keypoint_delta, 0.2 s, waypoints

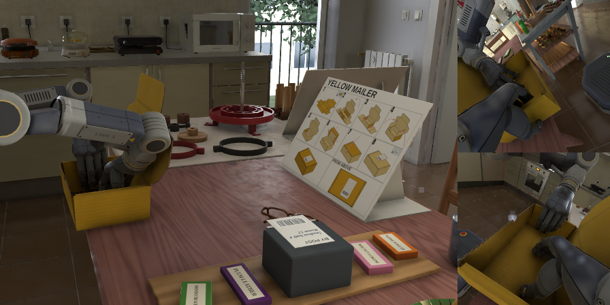R -273 450 1041, -24 97 -9, -49 -4 87, 73, tips 15 3 124, 21 90 126, 4 91 125, -13 91 122, -27 92 108. L -367 442 1173, 2 100 -4, -40 4 92, 28, tips 15 -28 123, 21 -69 124, 4 -73 124, -13 -70 122, -28 -72 109. Base. Camera 1219, 0 30 96, 100 -1 0

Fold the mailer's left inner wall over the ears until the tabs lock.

R497511502498496493502503485t500501500i500499500m499500500r496507501l500500500 L503502498502499491488503525t500492498i500506499m500503500r500503500l500502500 B500500500
